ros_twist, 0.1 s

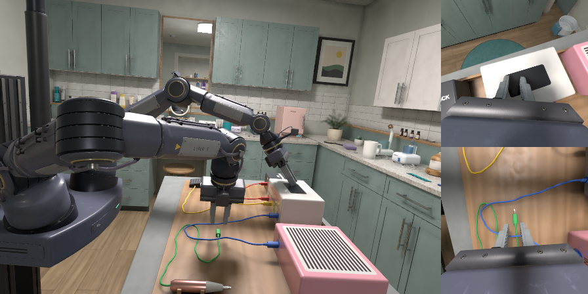R 519 -109 917, -2 28 -96, 100 5 0, 24. L 762 97 979, 55 -19 -81, -33 -94 0, 23. Base. Camera 507 -807 1249, 0 98 -19, 100 1 8

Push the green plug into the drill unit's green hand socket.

right_twist: {linear: {x: 0.000, y: 0.000, z: 0.000}, angular: {x: 0.00, y: 0.00, z: 0.00}}
right_gripper: {position: 0.024}
left_twist: {linear: {x: 0.000, y: 0.000, z: 0.000}, angular: {x: 0.00, y: 0.00, z: 0.00}}
left_gripper: {position: 0.024}
cmd_vel: {linear: {x: 0.000, y: 0.000}, angular: {z: 0.00}}
